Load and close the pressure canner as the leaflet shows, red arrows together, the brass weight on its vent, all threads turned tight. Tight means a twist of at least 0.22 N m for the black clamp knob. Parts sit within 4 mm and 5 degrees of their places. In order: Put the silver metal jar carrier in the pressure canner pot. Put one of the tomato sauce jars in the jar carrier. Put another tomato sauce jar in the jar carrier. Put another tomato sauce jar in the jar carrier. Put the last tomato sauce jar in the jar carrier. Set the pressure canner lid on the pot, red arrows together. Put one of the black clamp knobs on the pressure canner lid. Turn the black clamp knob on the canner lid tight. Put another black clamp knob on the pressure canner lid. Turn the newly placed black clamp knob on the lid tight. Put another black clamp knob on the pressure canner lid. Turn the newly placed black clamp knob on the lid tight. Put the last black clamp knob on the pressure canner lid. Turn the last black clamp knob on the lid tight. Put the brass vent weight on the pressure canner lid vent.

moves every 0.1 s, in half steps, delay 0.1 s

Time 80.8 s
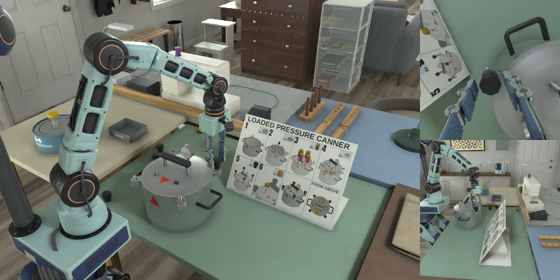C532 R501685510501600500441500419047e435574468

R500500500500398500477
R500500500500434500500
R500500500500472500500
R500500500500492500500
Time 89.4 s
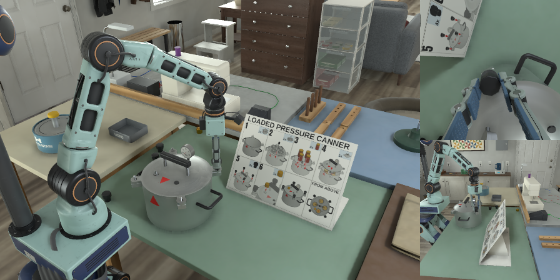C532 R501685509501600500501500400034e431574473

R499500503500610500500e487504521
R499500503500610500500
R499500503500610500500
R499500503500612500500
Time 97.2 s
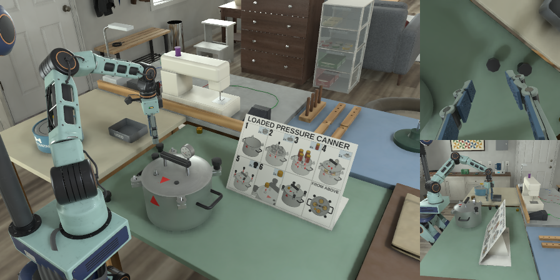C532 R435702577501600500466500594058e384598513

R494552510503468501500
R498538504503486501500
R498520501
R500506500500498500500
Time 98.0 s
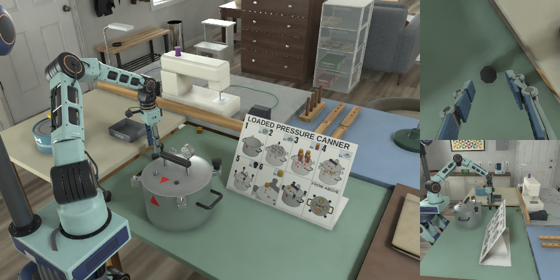C532 R434713579500600501447500585058e386602517

R502544496
R501548497
R500540500
R500528500e496516509
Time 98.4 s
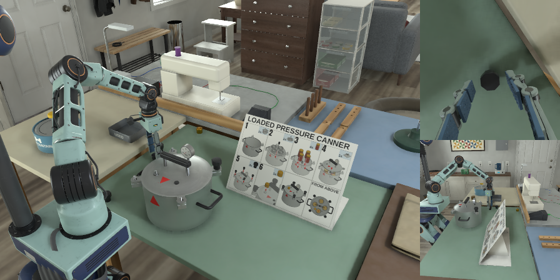C532 R434722579500600500447500585058e387606519

R502512499
R500504500
hold
R500500500500500500466
hold
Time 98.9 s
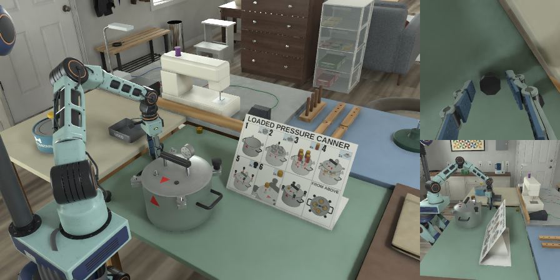C532 R434725578500600500447500585058e386608521

hold
hold
hold
hold
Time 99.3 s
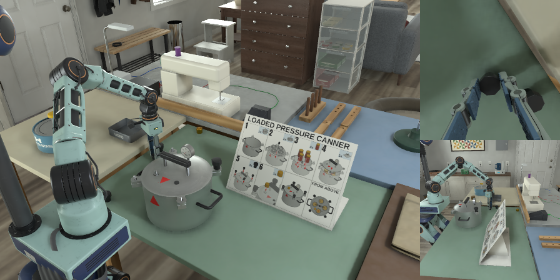C532 R434725578500600500447500585034e386608521

hold
hold
R500480500500494500500
R501456497500482500500
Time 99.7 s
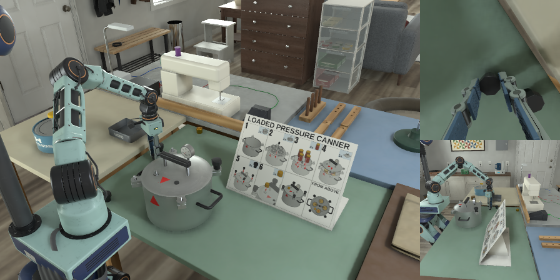C532 R434725578500600500447500584034e386608521

R500430484500458500500
R499416470500434500500
R498414457500418500500e511426440
R499424447497414499500
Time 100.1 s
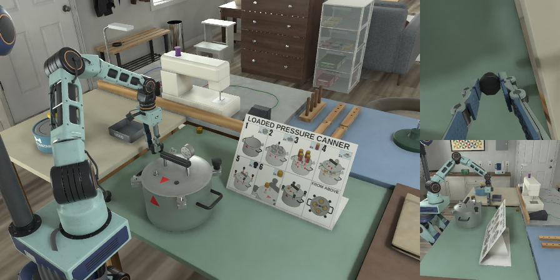C532 R434709574501600502419499559034e388597513

R500432440497412499500
R500438437497414499500
R499442436497414499500
R498446437497414499500
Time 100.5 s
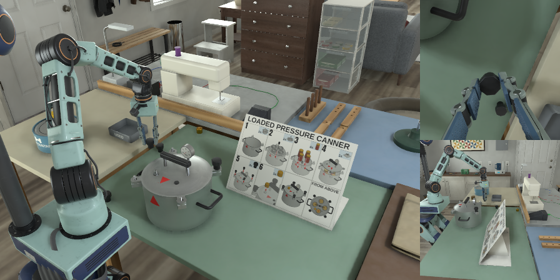C532 R434694561501600501400501497034e392582497

R498450437498412501500e525458423
R499454438498414501500e523464424
R498456437497414499500
R498456434497412499500
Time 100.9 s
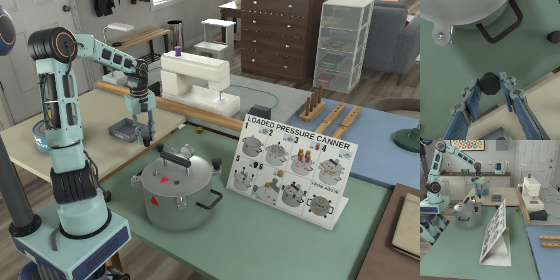C532 R433683548500600501422501437034e398572480

R499458431498412501500
R499460431498414501500
R497464428497412499500
R497470423499412498500
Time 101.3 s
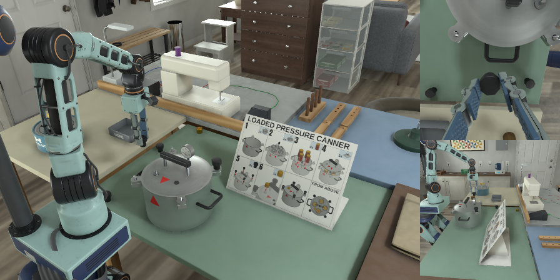C532 R433674533500600501478501402034e404566460

R497476419498414501500
R495484415498414501500e535504401
R494500411498414501500e542512397
R493514409498418501500
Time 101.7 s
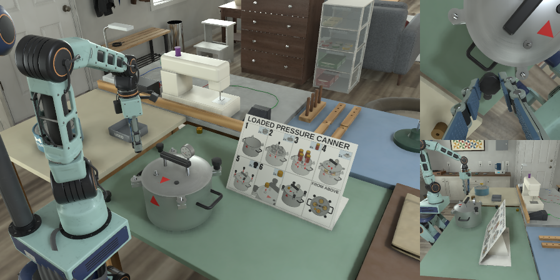C532 R432669515501600501543501410034e411565438

R495526420497428499500
R496534438497444499500
R495534459498466501500
R497526474500482500500
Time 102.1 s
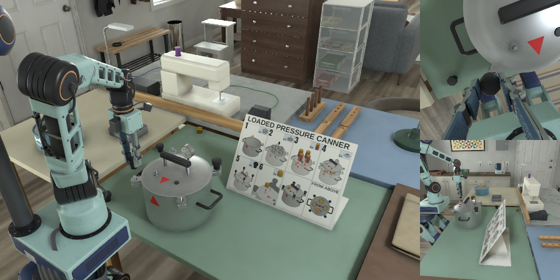C532 R431676499501600501580500440034e418570420

R500514488
hold
hold
hold
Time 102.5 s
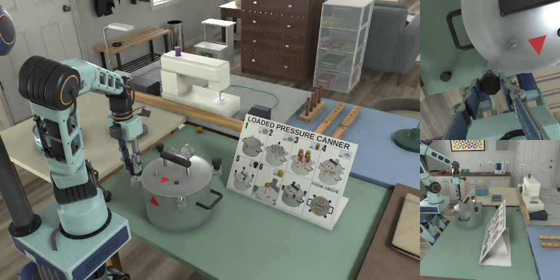C532 R430678497501600501583500444034e419571417

hold
R499502503
R499504503
R499508503
R500510500
R500510500
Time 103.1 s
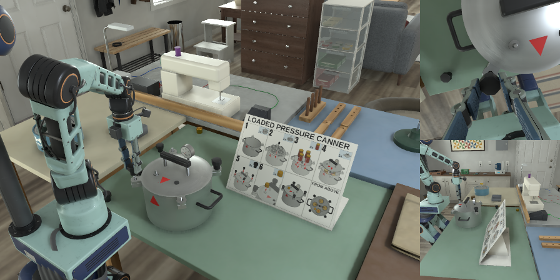C532 R430679497501600501583500444034e419571418

R500510500
R500512500
R500512500
R500510500
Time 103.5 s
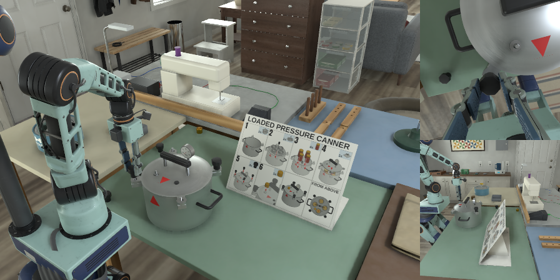C532 R430682497501600501583500444034e419570420

R500510500
R500512500
R500510500
R500500500
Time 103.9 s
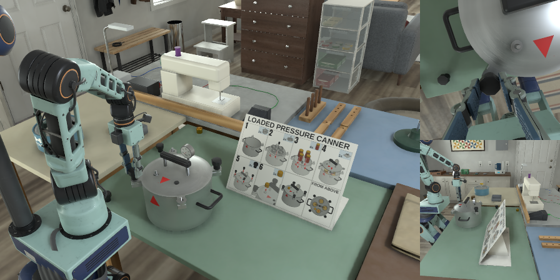C532 R431684497501600501583500444034e418569422

hold
hold
hold
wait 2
R498500501500544500500
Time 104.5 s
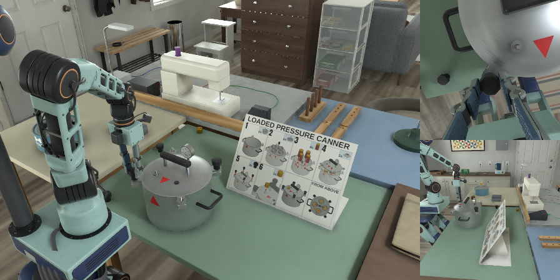C532 R431684497501600501583500444034e418569421

R498502501500588500500
R498502501500606500500
R498502501500606500500
R498502501500606500500
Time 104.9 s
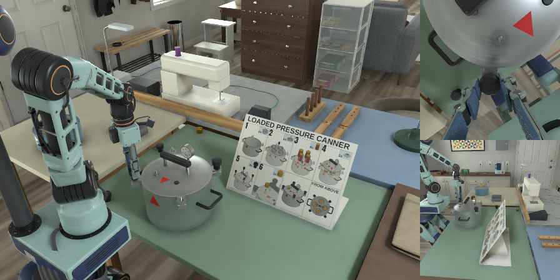C532 R431684497501600501544500410034e413568423

R498502501500606500500
R498502501500606500500
R498502501500608500500
R498502501500606500500
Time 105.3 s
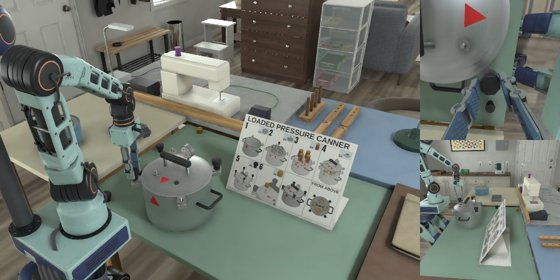C532 R431684497501600500466501406034e408567426

R498502501500606500500
R497502502500606500500
R497502502500606500500
R497502502500606500500
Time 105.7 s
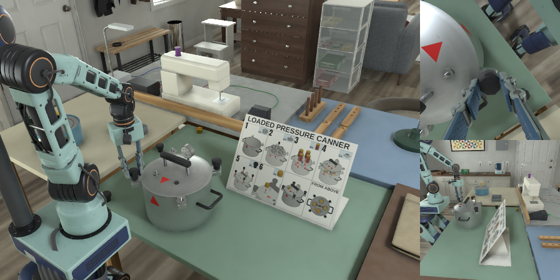C532 R431684497501600500409501459034e403567428

R497502502502604499500
R497502502502604499500
R497502502502608499500
R497502502500606500500
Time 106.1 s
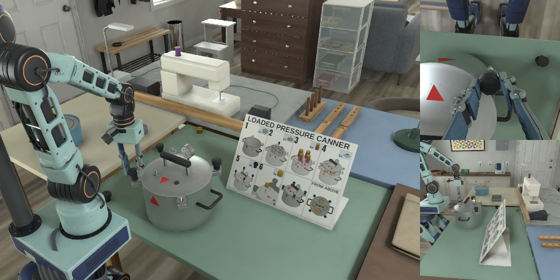C532 R431684497501600500407501536034e400566430

R497502502500606500500
R497502502500606500500e492500502
R497500502500606500500
R497500502500606500500
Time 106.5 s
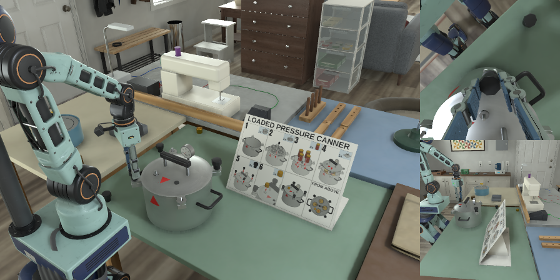C532 R431684497501600500460500592034e397566431

R497500502500604500500
R497500502500608500500
R497500502501608502500
R497500502503606501500
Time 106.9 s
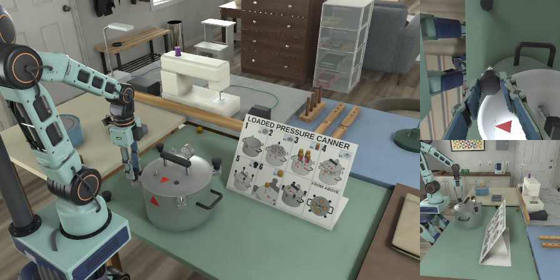C532 R431684497501600500538500592034e395566432

R497500502502606499500e497500499
R497500502500604500500
R497500502502606499500e503500498
R497500502502606499500
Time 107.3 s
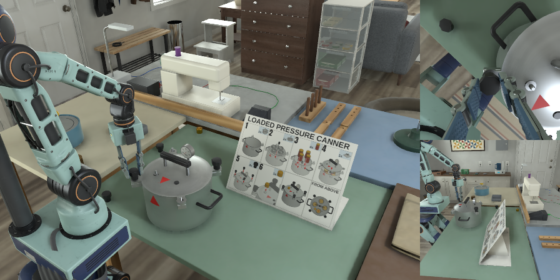C532 R431684497501600500593499537034e393566433

R497502502503598501513e502500496
R497500502502566499500
R498500501500522500500
R500500500500464500500
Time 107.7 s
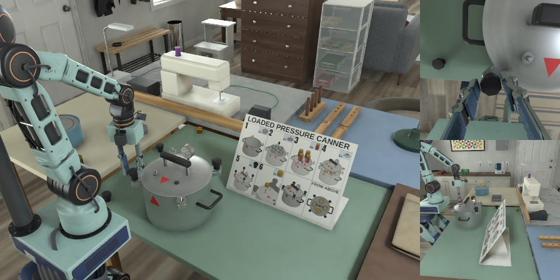C532 R430684497501600500597499475039e393566433

R500500500500418500500
R500500500500398500500
R500500500500394500500
R501500502500396500500
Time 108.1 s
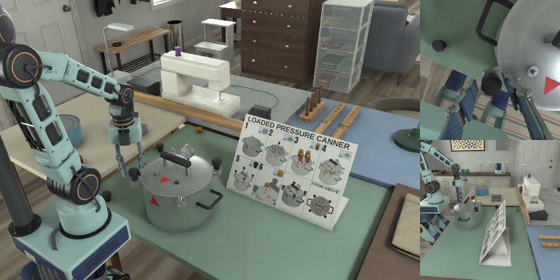C532 R430684497501600500598499519047e395566432

R500500500500396500500
R500500500500396500500
R500500500500394500500e520502491
R500500500500394500500
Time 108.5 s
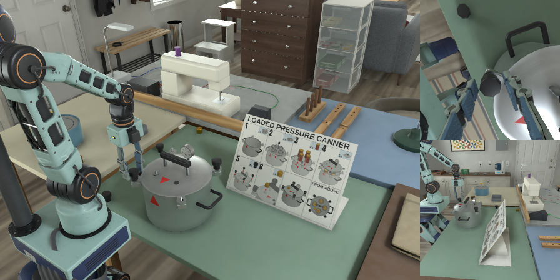C532 R430684497501600501556499583047e398566431

R500500500500396500500
R500500500500396500500
R500500500500394500500
R500500500500396500500
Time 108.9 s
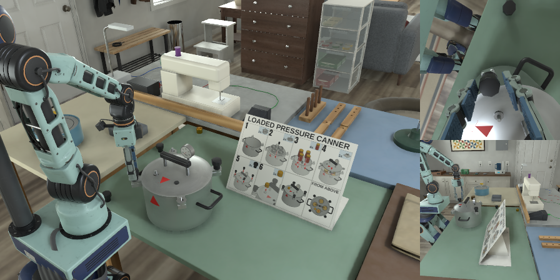C532 R430684497501600501480499598047e401566429

R500500500499396498500
R500500500499396498500
R499500498498394501500
R499500498498394501500e523504491
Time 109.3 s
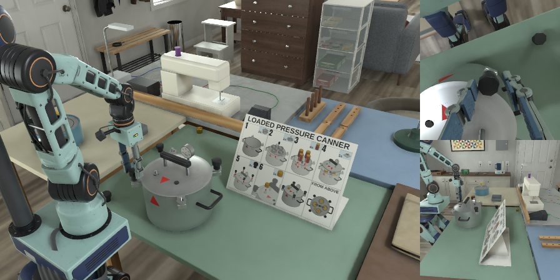C532 R430684497501600501417501556047e404567427

R500500500500394500500
R502500499500394500500
R502502499500396500500
R500502500500394500500
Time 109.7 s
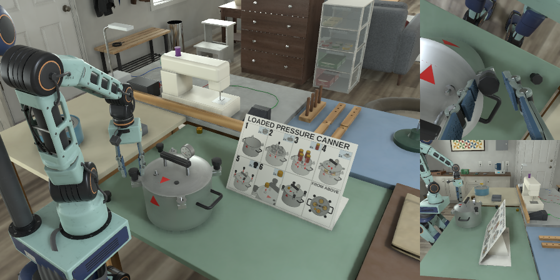C532 R430684497501600500402501480047e409567425

R500500500500396500500
R500500500500394500500e533506490
R500500500500396500500
R502500499500396500500
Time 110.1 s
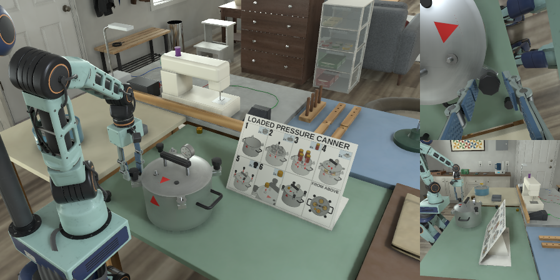C532 R430684497501600501446501416047e414568424

R502500499500398500500
R500500500500396500500
R500500500500396500500e547514489
R500500500500394500500
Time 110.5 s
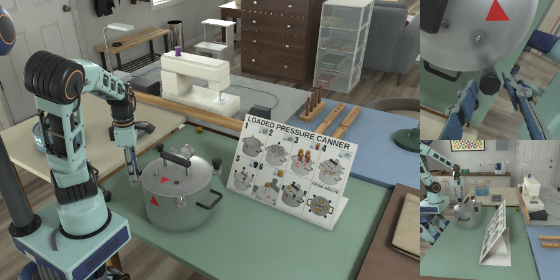C532 R430684497501600501521501402047e422570421

R502500499498396501500
R500500500498394501500
R500500500500394500500e570532489
R500500500500396500500e606556487
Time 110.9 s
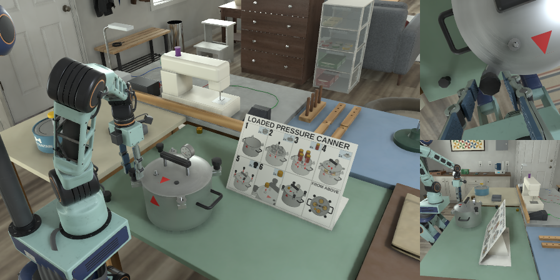C532 R430684497500600500585500447047e434574419

R502502499500402500477e641586496
R503502501500436500500e611574504
R500502500500472500500e558542508
hold
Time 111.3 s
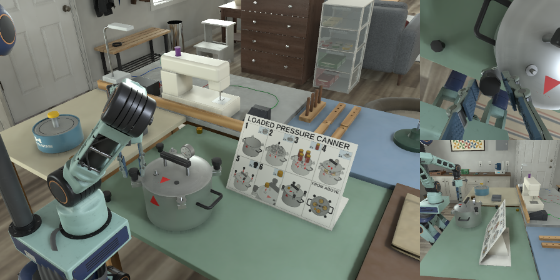C532 R431684497500600501599499511039e458589417

hold
hold
hold
R500500500499544498500e498498501
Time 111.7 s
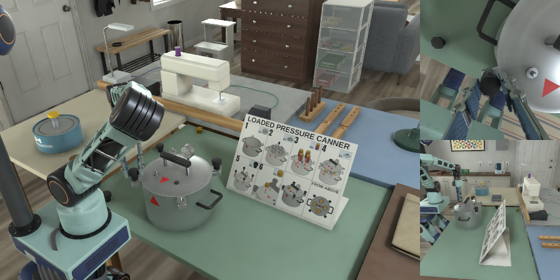C532 R430684497501600501599499513034e460591418

R500500500499588498500
R500500500500606500500
R500500500501606497500
R500500500499604498500
